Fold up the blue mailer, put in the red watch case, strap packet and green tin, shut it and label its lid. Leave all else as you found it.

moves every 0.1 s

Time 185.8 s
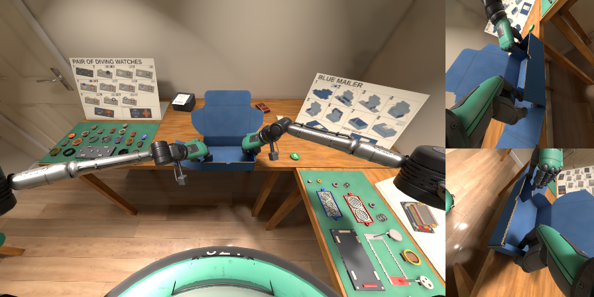C548 R529635355520596518404516523000t513534624i517551621m507546560r490543556l478542551e595559283 L474629348499593537414518453007t515469624i516438626m507457574r490460566l478460560e387559274 E500548

L499465500497503501500t499511500i499486499
L480457502494507502500t500515500i500481499
L473469502491510502500t500517500i500482500
L471483503489512502500t500517500i500485501e492474499
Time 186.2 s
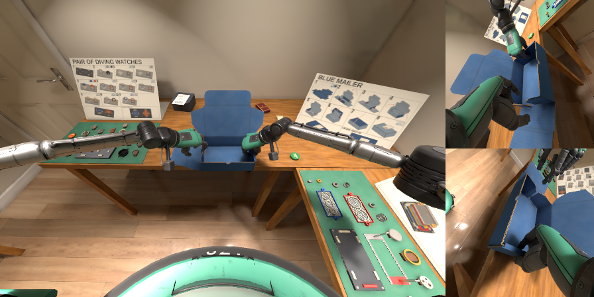C548 R529635355520596518404516523000t513534624i517551622m507546560r490543556l478542551e594559283 L467616348500596529409512461035t515487625i515416625m507457574r490460566l478460560e383547276 E500548

L472489503487513502500i500492501e495490497
L464489503485516503500e497502496
L452486502482520502500
Rt504530487i503483491 L441490500483519498500
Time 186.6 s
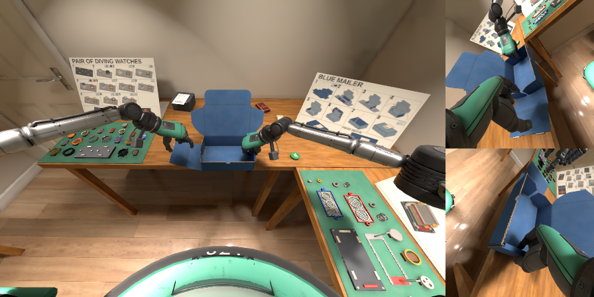C548 R529635355520596518404515523000t513534624i517551622m506546560r490543556l478542551e594559283 L451611348502600509402503481047t515496624i515411626m507457574r490460566l478460560e382545274 E500548

L435497499488514493500
L431506497494507490500
L431511497497503489500
L450510497499501492500
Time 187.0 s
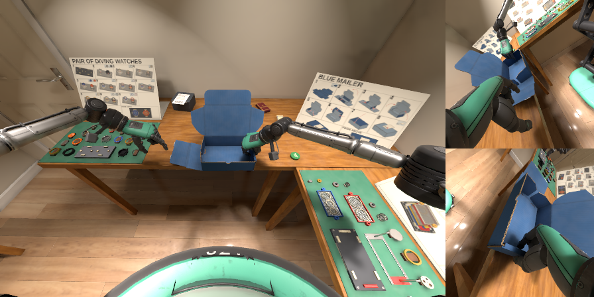C548 R529635355520596518404516523000t513534624i519551622m507546560r490543556l478542551e595559283 L425613347516599501402516490047t515496624i515411626m507457574r490460566l478460560e379548269 E500548

L477506499
hold
R501506499499500501500 L501500501
hold
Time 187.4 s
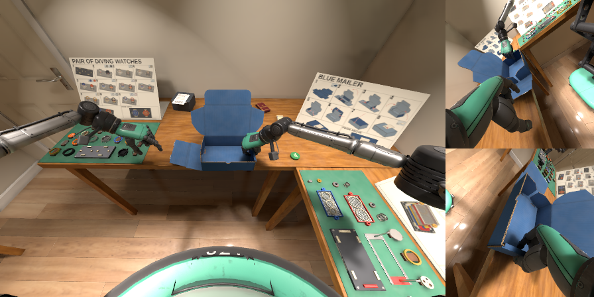C548 R529635355519596518404515523000t513534624i519551622m507546560r490543556l478542551e594559283 L422613346517599501402517491047t515496624i515411626m507457574r490460566l478460560e378549268 E500548

hold
L501518501e504503504
L502535501e508510507
L504546500e511516509
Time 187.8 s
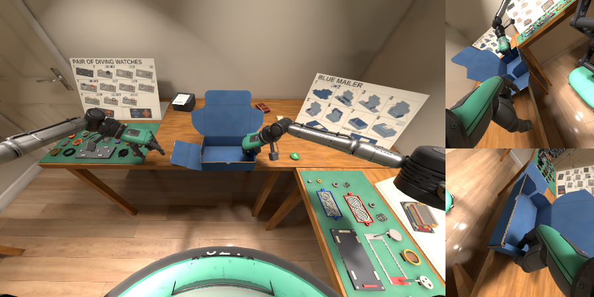C548 R529635355520596518404515523000t513534624i519551622m507546560r490543556l478542551e595560283 L423623347517599500402517491047t515496624i515411626m507457574r490460566l478460560e380551270 E500548

L505543500e511518508
L510525500e507511505
L516503502e502501502
L521484502
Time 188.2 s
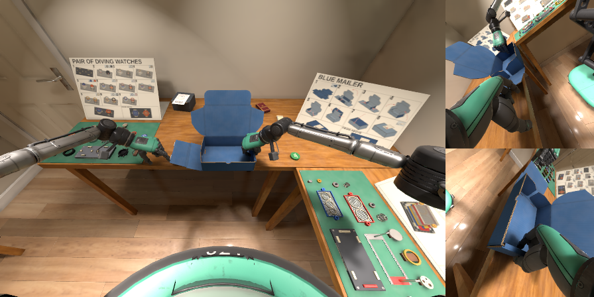C548 R529635355520596518404515523000t513534624i519551622m507546560r490543556l478542551e595559283 L427630346517599500402517491046t515496624i515414626m507457574r490460566l478460560e383555272 E500548

L526474502
L536470505500500504500i499494499
L545471509500500509500t500498500i499493499
L545476510500501510500i499489499
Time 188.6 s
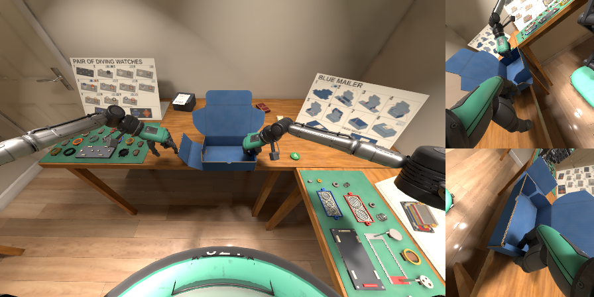C548 R530635356520596518404516523000t513533624i519551621m507546560r490543556l478542551e595560283 L438619348512599501401512490043t515496624i515419626m507457574r490460566l478460560e383551274 E500548

L537482509499500509500i499489499
L528482508499500508500i500495499e510487516
L526483507500500507500t500498500i500501500e511487516
L532488509t501497500i501504500e515492518
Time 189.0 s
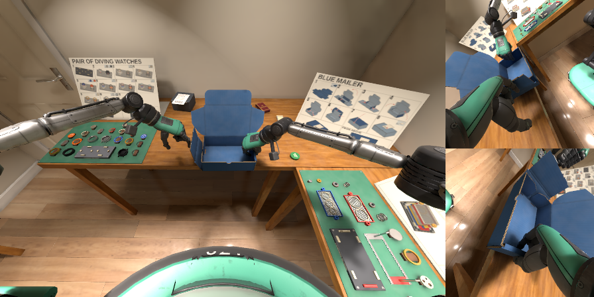C548 R529635355520596518404515523000t513534624i519551621m507546559r490543556l478542551e595559283 L452611351500600500400500491045t515493624i515411625m507457574r490460566l478460560e387546281 E500548

L539494511t501489500i501512501m500500498r500499498l501500498
L541501513t501479498i501521499m500500497r500500497
L538505512t501477497i502522498m500500497r500500497l501500497
L532510508500500503500t499505500i499495500m500500502r500500502l500500501
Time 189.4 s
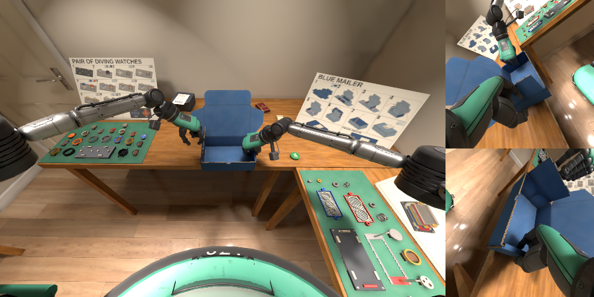C548 R529635355520596518404515523000t513534624i519551621m507546559r490543556l478542551e595559283 L467612355499600500400499491012t516472623i517434624m507457571r490460563l479460557e396547288 E500548

L527513504500500506500t499510501i498488501r500500502
L522514502500500507500t499512502i498484501r500500502
Rt503530487i502484491 L518515501500500507500t500504500i499487500r500500501
L512517501500500508500t500502500i499487500e515498508
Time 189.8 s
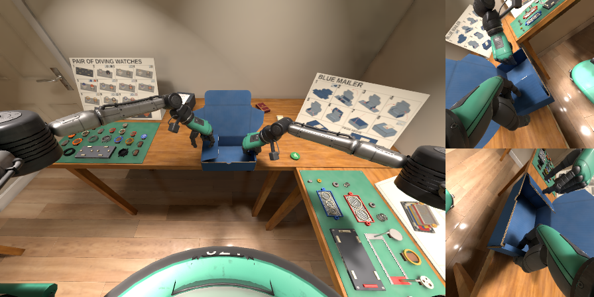C548 R529635355520596518404515523000t512533624i518551621m506546559r490543556l478542551e595559283 L475617356490599500401490491032t515485624i515421625m507457574r490460566l479460559e404548294 E500548

L507517501501500508500i499490500e513498507
L502517501501500508500e511498506
L498516500500500507500i500497500
L495515500i500499500
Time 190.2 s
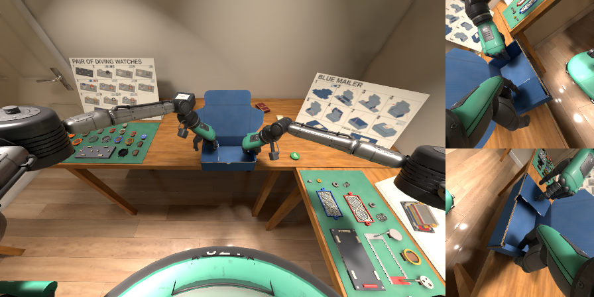C548 R529635355520596518404515523000t512533624i517551621m506546559r490543556l478542551e594559283 L475623356480598500402481491036t515486624i514414625m507457574r490460566l479460559e409547296 E500548

L495513501500500502500i500502500
L495510501i501503500
Li501504500
Li501505501
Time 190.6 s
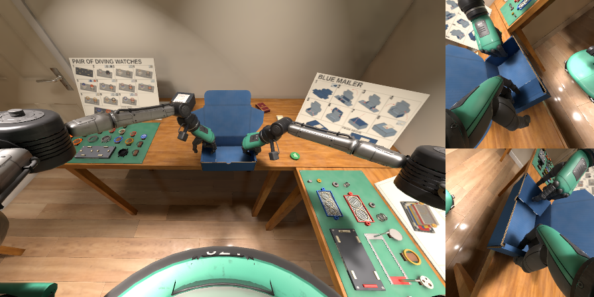C548 R529635355520596518404515523000t512533624i517551621m506546559r490543556l478542551e594559283 L474626356479598501403479491035t515486624i514415625m507457574r490460566l479460559e409548296 E500548

Li501506501
Li501507500
Li501507500
Li501508500
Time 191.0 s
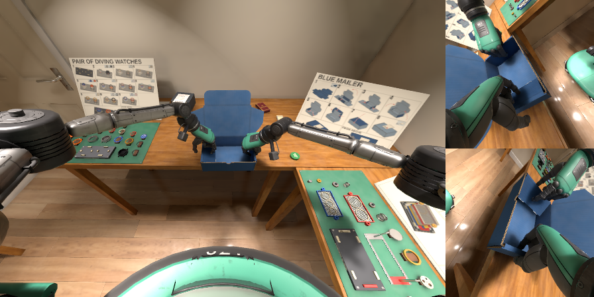C548 R529635355519596518404515523000t512533624i517551621m506546559r490543556l478542551e594559283 L474626356479598501403479491034t515486624i515417626m507457574r490460566l479460559e409549296 E500548

Li501508500
L499501500501500501500t500497500i500505500
L499503499504501502500t500496500i500505500
L498505499507502503500t500496500
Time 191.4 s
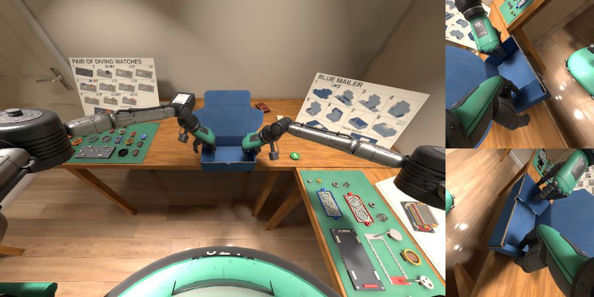C548 R529635355520596518404515523000t512534624i517551621m506546559r490543556l478542551e594559283 L474626355478597504403478491031t515483624i515418626m507457574r490460566l479460559e409548296 E500548

Rt502530487 L498506499509502503500t500496500
L499506498510502504500t500497500i501500500
L499506498510502504500t500497500i500499500
L499506498508502504500t500497500
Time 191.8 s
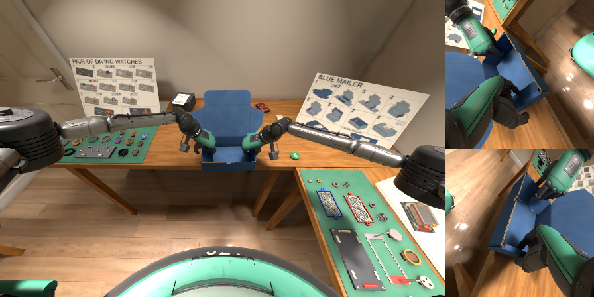C548 R529635355520596518404515523000t512534624i517551621m506546559r490543556l478542551e594559283 L474628355474595518404475490027t515479624i515419625m507457574r490460566l479460559e406547295 E500548

L498505500505501505500t500497500
L499504502502500506500t500497500
L499504503500500507500t500497500
L498504503500500507500t500497500e510493506
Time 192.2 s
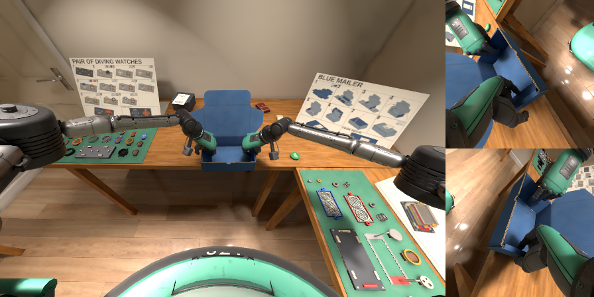C548 R529635355520597518404515523000t512534624i517551621m506546559r490543556l478542551e594559283 L473629355466592520406468490023t515476624i515418625m507457574r490460566l479460559e407546296 E500548

L498503503500500507500t500497500e510494506
L498503502500500507500t500497500
Lt500497500
Lt500497500
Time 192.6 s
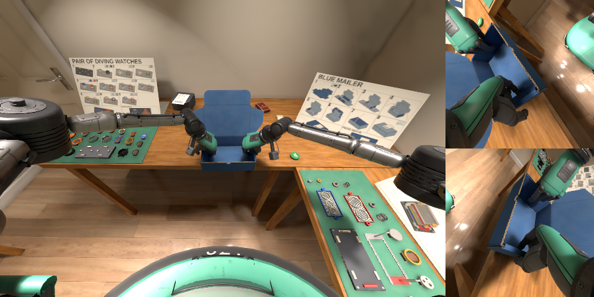C548 R529635355520597518404515523000t512534624i517551621m506546559r490543556l478542551e594559283 L473630356460589521408461490020t515472624i515418626m507457574r490460566l479460559e410544298 E500548

Lt500497500
L499501501t500497500
Lt500497500
hold
Lt499497500i501500500
Lt499497500
Lt500497500
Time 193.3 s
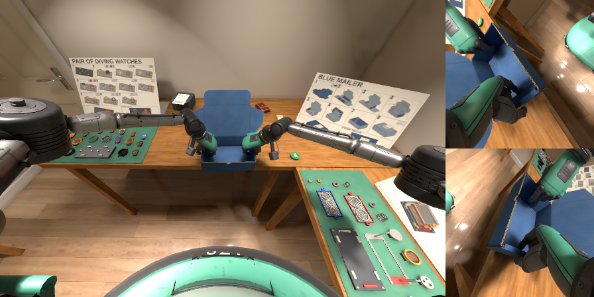C548 R529635355520596518404515523000t512534624i517551621m506546559r490543556l478542551e594559283 L473630356460589521408461490014t515466624i515418625m507457574r490460566l479460559e411544298 E500548

Lt500497500
Lt500497500
Lt500497500
Lt500497500
Lt500497500
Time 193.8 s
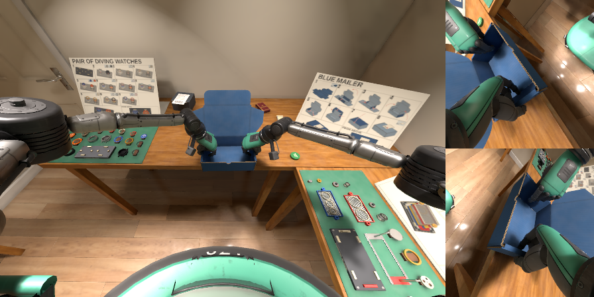C548 R529635355520596518404515523000t512534624i517551621m506546559r490543556l478542551e594559283 L473630356460589521408461490011t515462624i515417625m507457574r490460566l479460559e411544298 E500548

Rt501529487 Lt500500499i500502500
Lt501495498i501508500m500500499r500500499
Lt501494497i501509499m500500497r500500498l500500498
Lt500495498i500507499
Lt500494498i500507499m500500498r500499498
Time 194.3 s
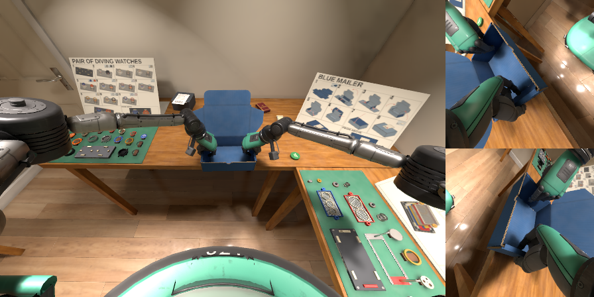C548 R529635355519597517404515523000t511533624i517551621m506546559r490543556l478542551e595559283 L473630356460589521408461490007t515461623i515420625m507457571r490460564l478460557e411544297 E500548

Lt500493498i500508500m500500498r500499498l501500499
Lt501492498i501509500l501500499
Lt501491497i501510499m500500498r500500498l500500498
Lt501489497i501512499
Lt501488496i502513498
Lt501487495i502514498m500500499r499499499l500499499
Lt501486495i502516498
Lt501485494m500500498r500499499
Lt501484494i501518498r500500499l501500499
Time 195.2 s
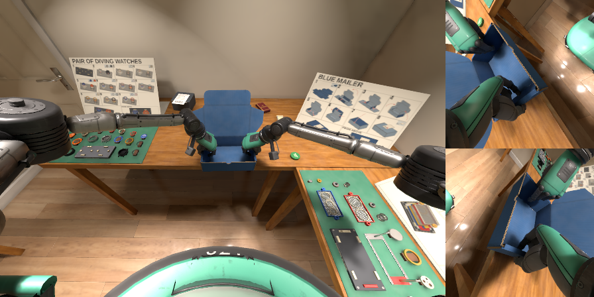C548 R529635355519597517404515523000t511533624i517551621m506546559r490543556l478542551e595559283 L473630356460589521408462490006t516460624i516421625m507456567r490458560l478459554e410544297 E500548

Lt501483493i501519497
hold
Lt501481492i502521496m500499499r500499499l500500499
Lt502480492i503522496
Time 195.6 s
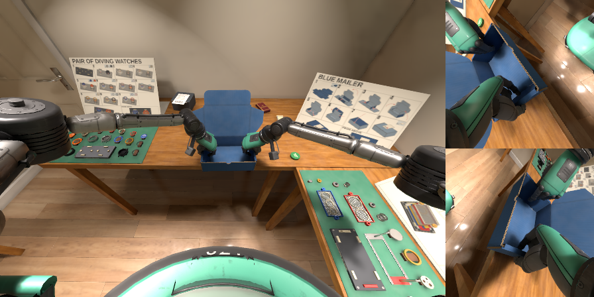C548 R529635355519597517404515523000t511533624i517551621m506546559r490543556l478542551e595559283 L473630356460589521408462490006t515460623i515422625m507456566r490458559l479459554e410544297 E500548

Lt502479491m500499499r500499499
Lt503478490i503523495m500500499r500500499
Lt502477489i502524494m500500499l500499499
Lt502476489i502525494m500500499r500500499
